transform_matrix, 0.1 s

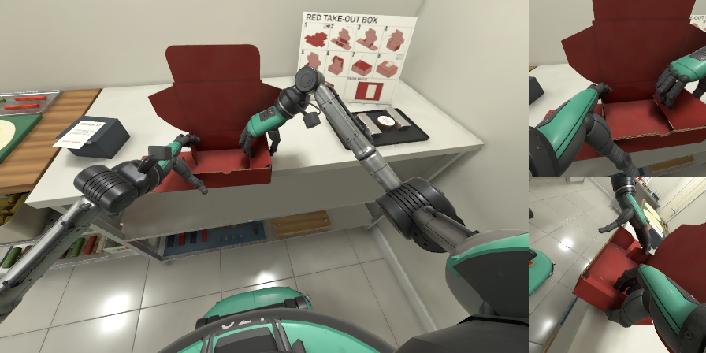R 501 -81 50, 1 2 -100, 6 100 2, 39, tips 16 20 124, 21 73 125, 4 75 125, -13 76 122, -27 78 109. L 475 81 56, 20 -59 -78, -98 -11 -17, 96, tips 15 33 110, 21 -126 110, 5 -128 111, -15 -129 107, -30 -122 87. Base. Head -11 46. Camera 131 -15 429, 59 -13 -79, -18 -98 2
right matrix: -0.998 0.057 0.009 0.501 0.057 0.998 0.016 -0.081 -0.008 0.017 -1.000 0.050; gripper: 0.039; thumb: 0.016 0.020 0.124; index: 0.021 0.073 0.125; middle: 0.004 0.075 0.125; ring: -0.013 0.076 0.122; little: -0.027 0.078 0.109
left matrix: -0.010 -0.979 0.203 0.475 -0.800 -0.114 -0.589 0.081 0.600 -0.168 -0.782 0.056; gripper: 0.096; thumb: 0.015 0.033 0.110; index: 0.021 -0.126 0.110; middle: 0.005 -0.128 0.111; ring: -0.015 -0.129 0.107; little: -0.030 -0.122 0.087
base: 0.000 0.000 0.000
head: -0.185 0.797

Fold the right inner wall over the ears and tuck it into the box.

right matrix: -0.998 0.065 0.007 0.501 0.065 0.997 -0.037 -0.082 -0.010 -0.036 -0.999 0.036; gripper: 0.037; thumb: 0.016 0.024 0.124; index: 0.021 0.072 0.125; middle: 0.004 0.073 0.125; ring: -0.013 0.074 0.122; little: -0.027 0.077 0.109
left matrix: -0.014 -0.981 0.193 0.474 -0.796 -0.106 -0.596 0.079 0.606 -0.162 -0.779 0.054; thumb: 0.015 0.033 0.109; middle: -0.005 -0.125 0.111; ring: -0.002 -0.121 0.110; little: -0.029 -0.123 0.086
head: -0.188 0.797
